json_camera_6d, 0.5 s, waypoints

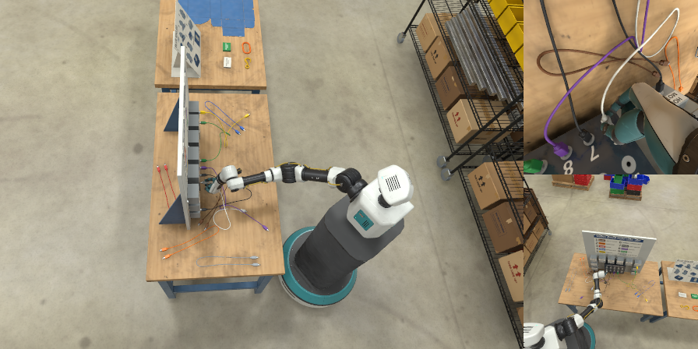R -308 49 2065, -78 -21 59, -1 95 32, 3, tips 16 33 124, 17 57 126, 7 45 62, -10 43 56, -22 41 51. Base. Camera 1968, 12 -45 -88
{"arm": {"position": [-0.308, 0.049, 2.065], "rotation": [0.628, -0.239, 0.741, -0.010, 0.949, 0.315], "gripper": 0.003, "thumb": [0.016, 0.033, 0.124], "index": [0.017, 0.057, 0.126], "middle": [0.007, 0.045, 0.062], "ring": [-0.010, 0.043, 0.056], "little": [-0.022, 0.041, 0.051]}, "base": [0.000, 0.000, 0.000]}

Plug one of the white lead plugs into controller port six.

{"arm": {"position": [-0.316, 0.046, 2.062], "rotation": [0.626, -0.239, 0.742, -0.012, 0.949, 0.316], "gripper": 0.000, "thumb": [0.019, 0.067, 0.108], "index": [0.023, 0.023, 0.105], "middle": [0.007, 0.045, 0.063], "ring": [-0.010, 0.043, 0.057], "little": [-0.021, 0.041, 0.052]}, "base": [0.000, 0.000, 0.000]}
